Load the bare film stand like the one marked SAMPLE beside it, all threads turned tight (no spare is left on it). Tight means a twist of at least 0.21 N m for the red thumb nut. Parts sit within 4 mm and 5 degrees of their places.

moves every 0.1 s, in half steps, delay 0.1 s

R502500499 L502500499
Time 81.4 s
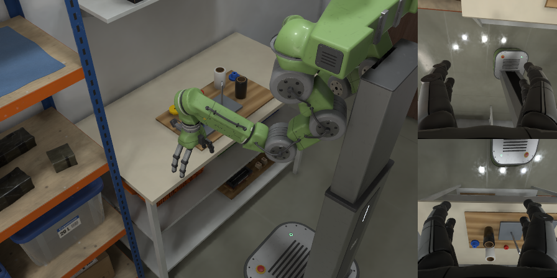C544 R576766618500600500432500426126t518426647i518574647m482574647r482426647e616727556 L479761501500600500568500574126t518574647i518426647m482426647r482574647e549726483

hold
Re497514503 Le500498500
Re500500500
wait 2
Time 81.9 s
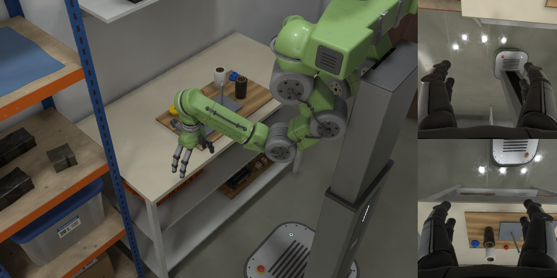C544 R577766618500600500432500426126t518426647i518574647m482574647r482426647e616727556 L479761501500600500568500574126t518574647i518426647m482426647r482574647e549726483

hold
hold
L500500500
L492504506500506500500
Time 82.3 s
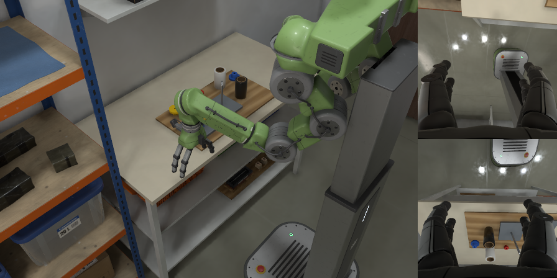C544 R577767618500600500432500426126t518426647i518574647m482574647r482426647e616727556 L479761501500600500568500574126t518574647i518426647m482426647r482574647e549726483

L484510515500514500500
L475514525500520500500
L470516530500524500500
L473514524500520500500
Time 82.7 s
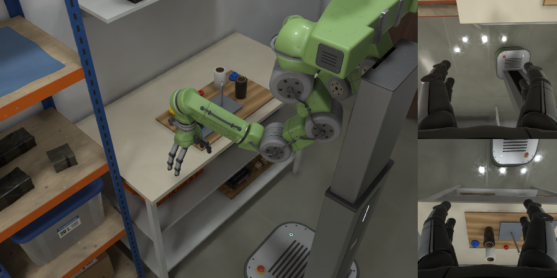C544 R577766618500600500432500426126t518426647i518574647m482574647r482426647e616727556 L474764505501600500577500564126t518574647i518426647m482426647r482574647e543727484

L482510516502514500500
L492504508501508502500
hold
hold
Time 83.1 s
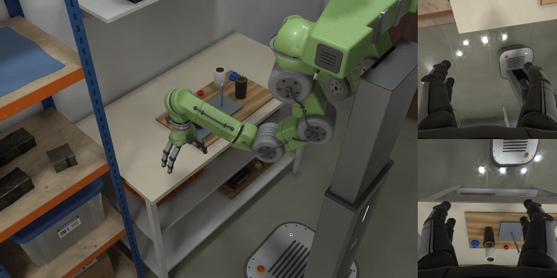C544 R577767618500600500432500426126t518426647i518574647m482574647r482426647e616727556 L471766508500600500581500559126t518574647i518426647m482426647r482574647e541729485

hold
hold
hold
hold
L503498497
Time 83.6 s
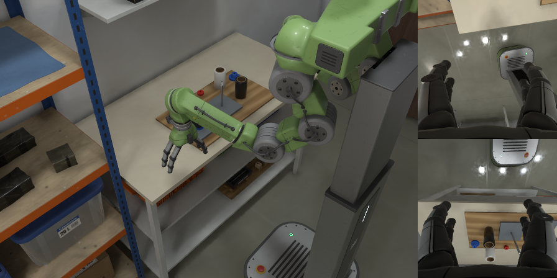C544 R577767618500600500432500426126t518426647i518574647m482574647r482426647e616727556 L471766508500600500581500559126t518574647i518426647m482426647r482574647e541729485

L503498497
hold
hold
hold
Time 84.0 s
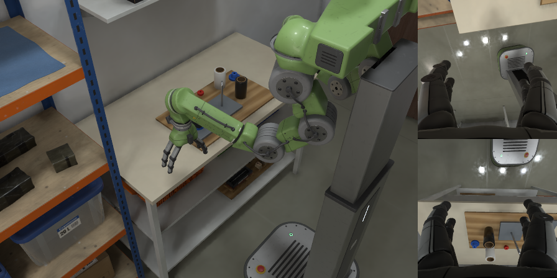C544 R577767618500600500432500426126t518426647i518574647m482574647r482426647e616727556 L472766508500600500581500559126t518574647i518426647m482426647r482574647e541729485

Re497510503
hold
hold
hold
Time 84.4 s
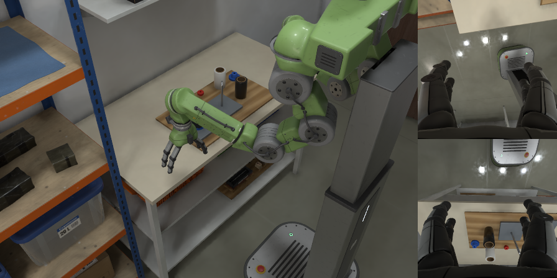C544 R577766618500600500432500426126t518426647i518574647m482574647r482426647e616729556 L471766508500600500581500559126t518574647i518426647m482426647r482574647e541729485

hold
B500500502
B501499508
B503499518
B504498529
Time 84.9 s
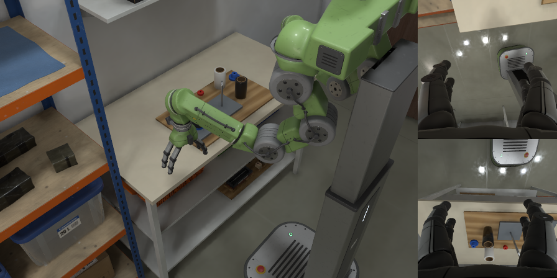C544 R574766618500600500434500425126t518426647i518574647m482574647r482426647e614729557 L472765505500600500580500561126t518574647i518426647m482426647r482574647e541729485

B505498538
B506497547
B508497555
B509496563
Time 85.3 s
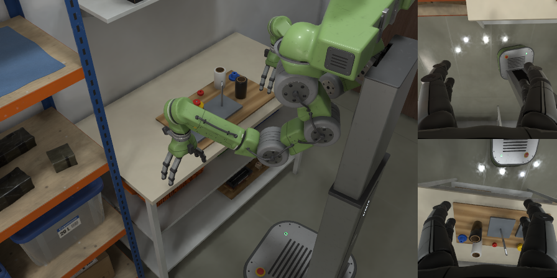C544 R555766616500600500447500415126t518426647i518574647m482574647r482426647e606729562 L472765488500600500569500572126t518574647i518426647m482426647r482574647e543729480

B510496570
B510495575
B511495579
B511495581
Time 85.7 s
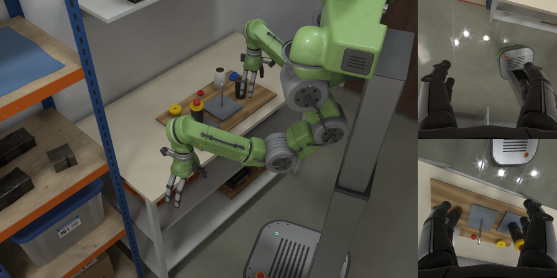C544 R533767609500600500464500407126t518426647i518574647m482574647r482426647e592729566 L475766468500600500554500584126t518574647i518426647m482426647r482574647e548729473

B512496582
B512495583
B511495582
B511495579
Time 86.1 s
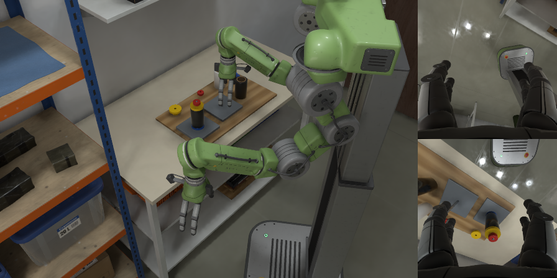C544 R504767593500600500491500400126t518426647i518574647m482574647r482426647e575729568 L487766442500600500529500596126t518574647i518426647m482426647r482574647e555729466

B511496575
B510496570
B508496564
B507497557
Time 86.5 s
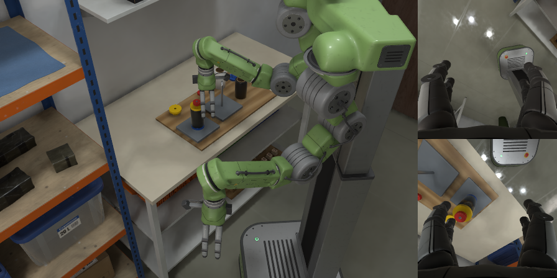C544 R487767576500600500511500401126t518426647i518574647m482574647r482426647e560729566 L500766425500600500509500600126t518574647i518426647m482426647r482574647e562729462

B507497549
B506497540
B504498530
B503499520
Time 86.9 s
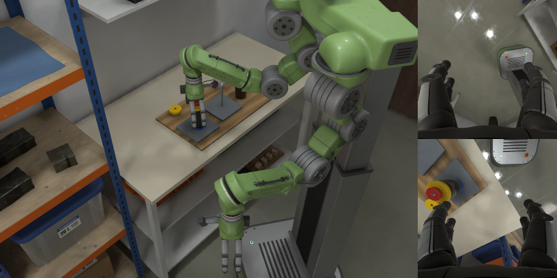C544 R478767566500600500522500402126t518426647i518574647m482574647r482426647e552729563 L508766417500600500499500600126t518574647i518426647m482426647r482574647e566729461

B501499510
hold
hold
hold
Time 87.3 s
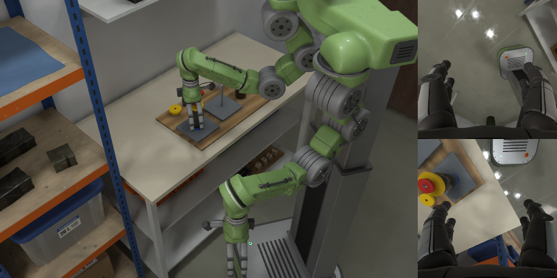C544 R478766565500600500523500403126t518426647i518574647m482574647r482426647e551729563 L510765416500600500497500600126t518574647i518426647m482426647r482574647e567729460

hold
hold
R482498506t500504500i500496500m500496500r500504500
R462498513t500509500i500491500m500491500r500509500e465492501
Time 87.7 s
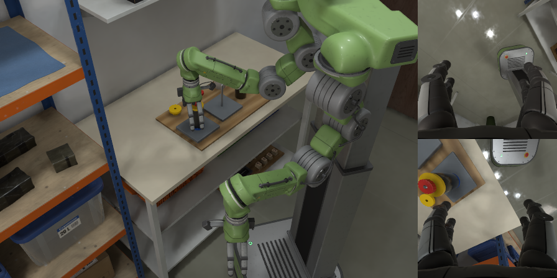C544 R477766566500600500523500403126t518427647i518573647m482573647r482427647e549729563 L509766416500600500498500600126t518574647i518426647m482426647r482574647e567729460

R453498538500504502500t500512500i500488500m500488500r500511500e459484506 Le500500500
R459498564499510504500t500510500i500489500m500489500r500511500
R483498591499514506500t500507500i500489500m500489500r500511500
R507498605500516506500t500506500i500489500m500489500r500511500
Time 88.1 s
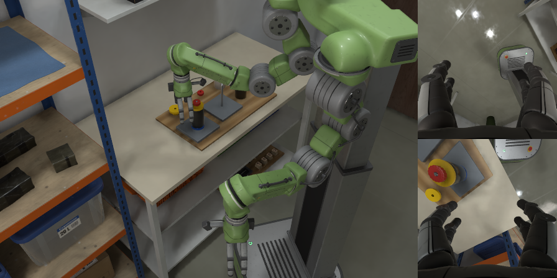C544 R469766580498600499515499401100t518441647i518557647m482557647r482443647e542727565 L509766416500600500498500600126t518574647i518426647m482426647r482574647e567729460

R526498610500518506500t500505500i500489500m500489500r500511500
R538500611500520506500t500506500i500489500m500489500r500511500
R545502608502522507500t500507500i500489500m500489500r500511500
R548504605502522507500t500508500i500489500m500489500r500511500
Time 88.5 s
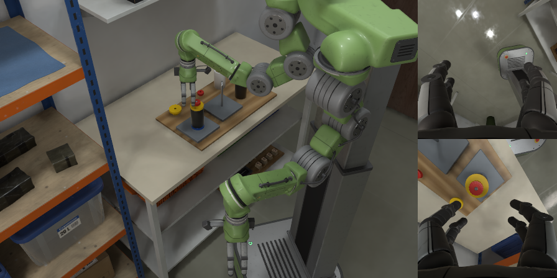C544 R475767600494600499503499400082t518447647i518546647m482546647r482454647e543728567 L510765416500600500498500600126t518574647i518426647m482426647r482574647e567729460

R553506602502522507500t500508500i500489500m500489500r500511500
R555506601502522507500t500509500i500488500m500488500r500512500
R557506601502524507500t500509500i500495500m500495500r500506500
R559508600504526507500t500509500i500494500m500494500r500506500
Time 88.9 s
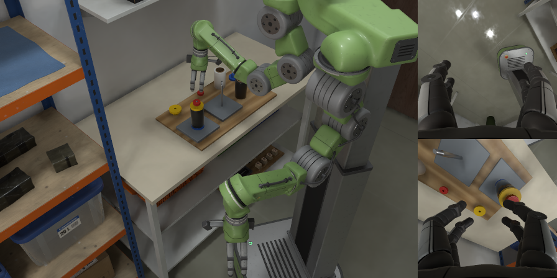C544 R485768622489599501486499401059t518458647i518534647m482534647r482466647e544730570 L509766416500600500498500600126t518574647i518426647m482426647r482574647e567729460

R562510598504526507500t500511500
R562512596504526507500t500503499i500492498m500492498r500507498
R562514596504524507500t500513497i500479494m500479494r500521494
R563516594504524507500t500504500i500500499m500500499r500501500
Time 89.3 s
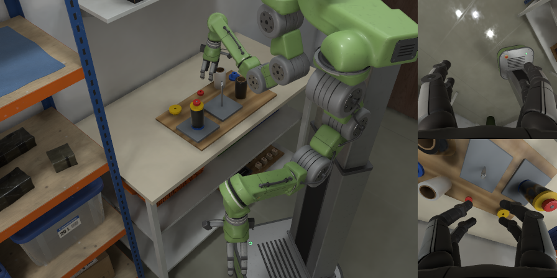C544 R498771642484599505469499405042t518467646i518525645m482525645r482475645e545732576 L509766416500600500498500600126t518574647i518426647m482426647r482574647e567729460

R565518595504524507500t500509499i500493499m500493499r500507499
R565520593505526505500t500498501i500511503m500511503r500490503
R564524590505524505500
R564528588505524505500
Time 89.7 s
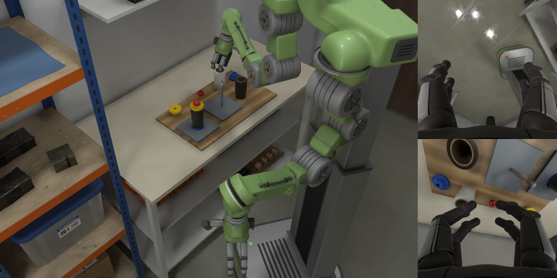C544 R510775662480598509453499412039t518472646i518527646m482527646r482474646e545733585 L509765416500600500498500600126t518574647i518426647m482426647r482574647e567729460

R564534588507522506500r500496500
R563540586507520504500i500501500m500501500
R560548581505520503500
R558556574505520503500
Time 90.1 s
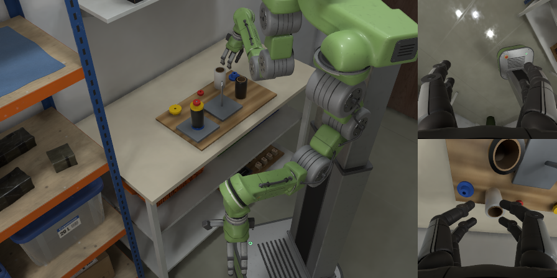C544 R525786683478596515439499421043t518470646i518530647m482530647r482470646e548733596 L509765416500600500498500600126t518574647i518426647m482426647r482574647e567729460

R548566562505516503500
R536572544505514503500
R521562524
R510546509504504499500
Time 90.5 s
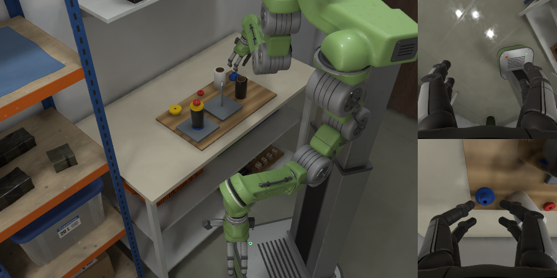C544 R531798691478596518433499426043t518470646i518530647m482530647r482470646e550733603 L509765417500600500498500600126t518574647i518426647m482426647r482574647e567729460

R504522501
hold
R500500498
hold
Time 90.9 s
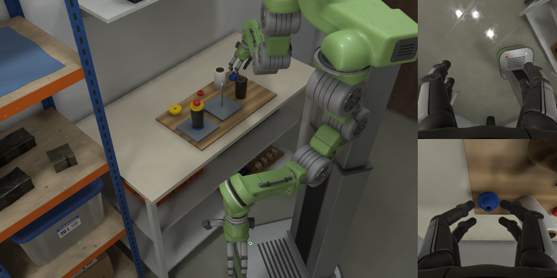C544 R531801691478596520433500426043t518470646i518530647m482530647r482470646e550734603 L509765416500600500498500600126t518574647i518426647m482426647r482574647e567729460

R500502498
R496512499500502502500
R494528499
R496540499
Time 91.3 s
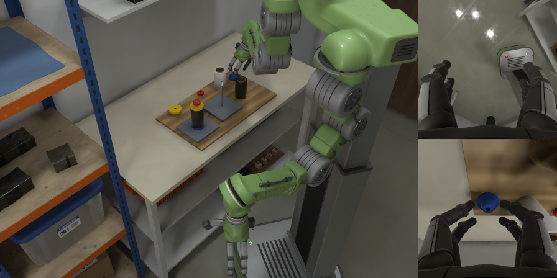C544 R530805692478595520432499427043t518470646i518530647m482530647r482470646e550734603 L509765416500600500498500600126t518574647i518426647m482426647r482574647e567729460

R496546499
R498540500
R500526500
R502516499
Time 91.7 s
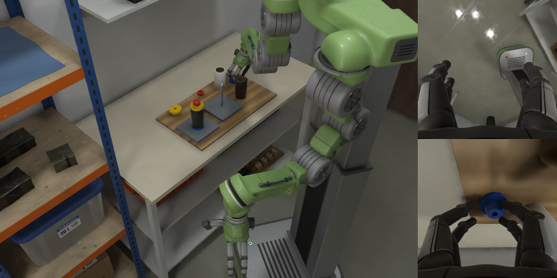C544 R530811692477595520432499427044t518470646i518531645m482530647r482470646e549734605 L510766416500600500498500600126t518574647i518426647m482426647r482574647e567729460

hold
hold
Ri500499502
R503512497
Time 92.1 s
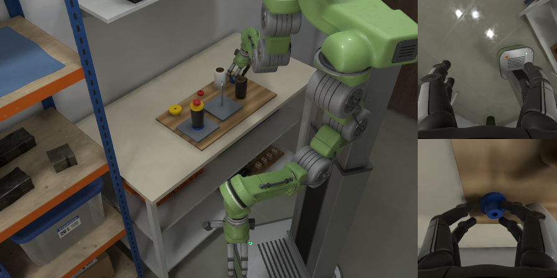C544 R530812692477595519432499427044t518470646i518530645m482530647r482470646e549733606 L510766416500600500498500600126t518574647i518426647m482426647r482574647e567729460

R503502495 L501498502
R502492492i500499502
R501490486i500499502
R503490480i500500501
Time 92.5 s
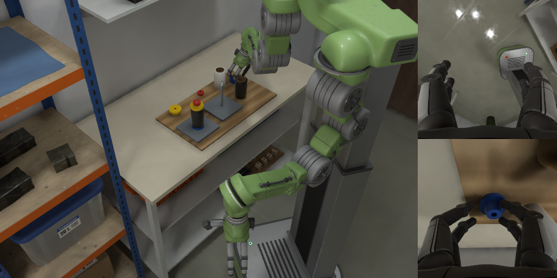C544 R530811691478596519432499427043t518470646i518530647m482530647r482470646e550734603 L509765417500600500498500600126t518574647i518426647m482426647r482574647e567729460

R504496474i500500499
R504500476
R504510484
R501512494
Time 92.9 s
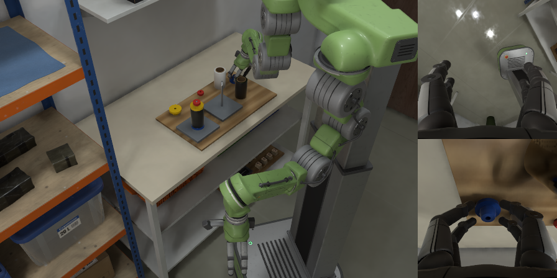C544 R531811686478595520432500427043t518470646i518529647m482530647r482470646e550736599 L510765416500600500498500600126t518574647i518426647m482426647r482574647e567729460

R500514498
R500510500
hold
hold
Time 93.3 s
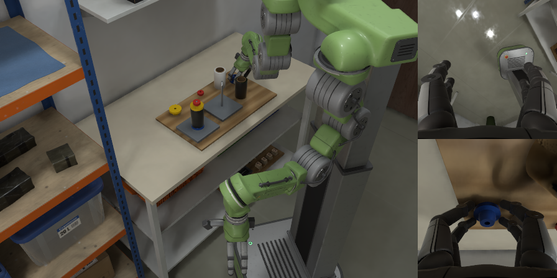C544 R530813686478595520432499427043t518470646i518530646m482530647r482470646e550737599 L509765417500600500498500600126t518574647i518426647m482426647r482574647e567729460

hold
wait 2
R502498499
hold
hold
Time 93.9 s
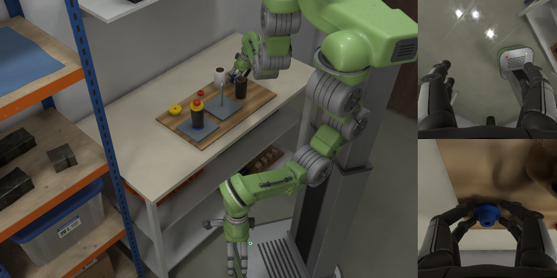C544 R531813686478595520432499427043t518470646i518530646m482530647r482470646e550737599 L510765416500600500498500600126t518574647i518426647m482426647r482574647e567729460

hold
Rm500492501r500508501
Rm500493502r500507502
Rm500493502r500507502
Rm500491500r500508501
Rm500490499r500510499
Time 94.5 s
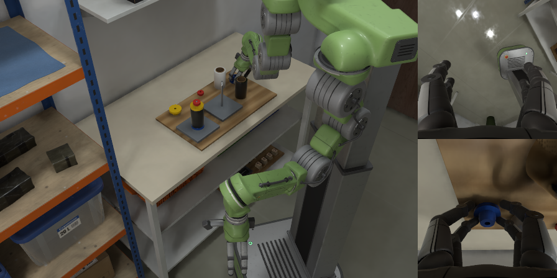C544 R531813686478595520432500427043t518470646i518530646m482523649r482477649e550737599 L510765416500600500498500600126t518574647i518426647m482426647r482574647e567729460

Rm500489499r500510499
Rm500489498r500511498
Rm500488498
Rr500512498
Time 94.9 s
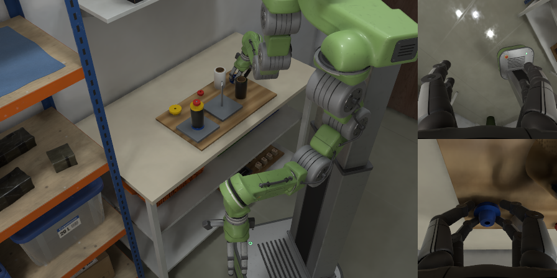C544 R531813686478595520432500427043t518470646i518530646m482522650r482478650e550737599 L510765416500600500498500600126t518574647i518426647m482426647r482574647e567729460

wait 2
R501482496
R501460494
R498432493
R496414484
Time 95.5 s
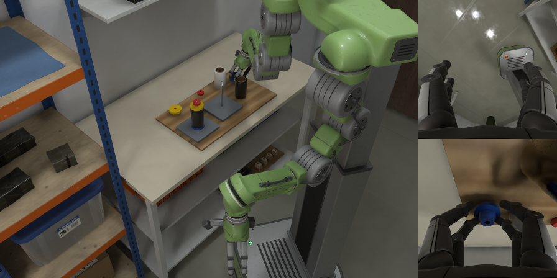C544 R530806686478595520432500427043t518470646i518530646m482522650r482478650e550736596 L509765417500600500498500600126t518574647i518426647m482426647r482574647e567729460

R490402473
R487400460
R485406447
R479414435
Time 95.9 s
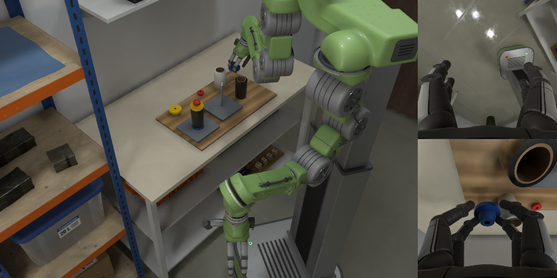C544 R528785678478595521432500427043t518470646i518530646m482522650r482478650e550735589 L510765416500600500498500600126t518574647i518426647m482426647r482574647e567729460

R475426426
R472436416498500500500
R469448410
R469460403
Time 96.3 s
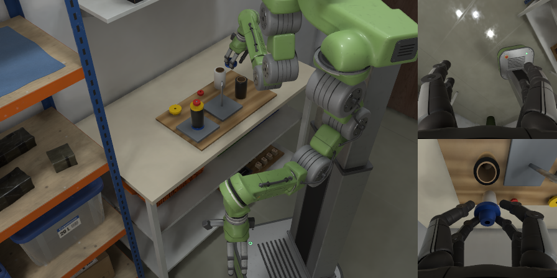C544 R522772661479596521432501427043t518470646i518530646m482522650r482478650e550734576 L509765416500600500498500600126t518574647i518426647m482426647r482574647e567729460

R468472399
R466482399
R468494405
R474504417
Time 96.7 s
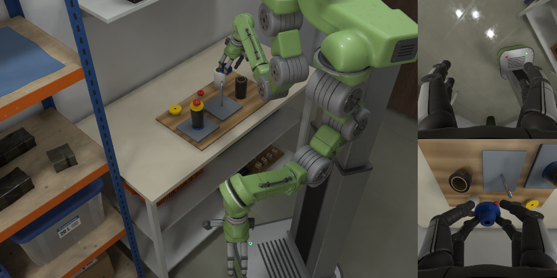C544 R515768640479596521432501427043t518470646i518530646m482522650r482478650e553733560 L509765416500600500498500600126t518574647i518426647m482426647r482574647e567729460

R480514439
R487518462
R496512483
R499504496
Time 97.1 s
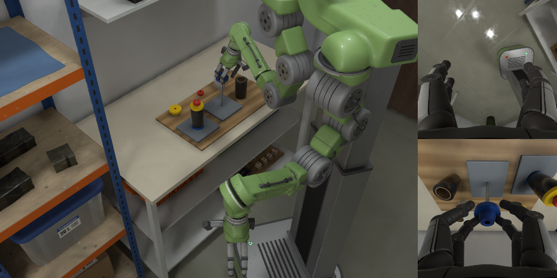C544 R512770631479596520432500427043t518470646i518530646m482522650r482478650e557733552 L510766416500600500498500600126t518574647i518426647m482426647r482574647e567729460

hold
hold
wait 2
R502500500
hold
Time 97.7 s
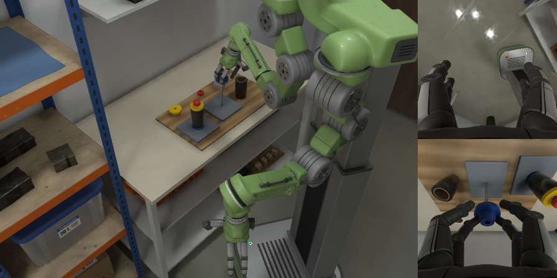C544 R512771631479596520432500427043t518470646i518530646m482522650r482478650e557733553 L510765416500600500498500600126t518574647i518426647m482426647r482574647e567729460

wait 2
R503506503
R505512505
R505516503
R504518501
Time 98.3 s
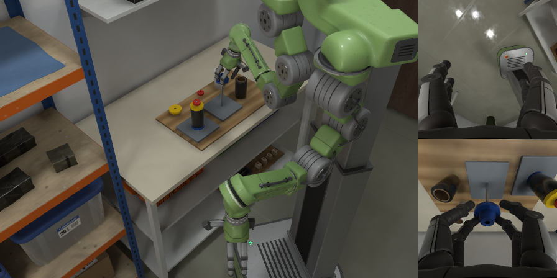C544 R512773632479596520432500427043t518470646i518530646m482522650r482478650e557734552 L509765416500600500498500600126t518574647i518426647m482426647r482574647e567729460

R502522500
R500528500
R500532500
R502536500e503516495
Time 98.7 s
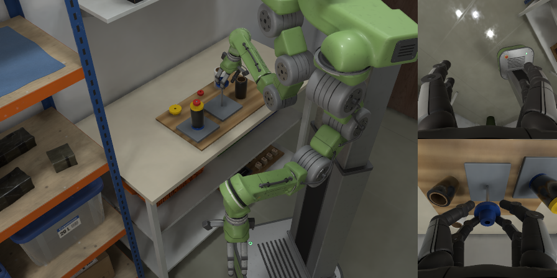C544 R512780632479596520432500427043t518470646i518530646m482522650r482478650e557735551 L509765416500600500498500600126t518574647i518426647m482426647r482574647e567729460

R502548500
R502562500
R502576500
R502584500
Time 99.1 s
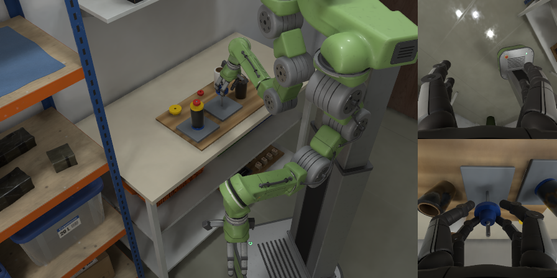C544 R512794632479596520432500427043t518470646i518530646m482522650r482478650e558739550 L510766416500600500498500600126t518574647i518426647m482426647r482574647e567729460

R502580500
R502572500502500500500
R502554500
R502534499
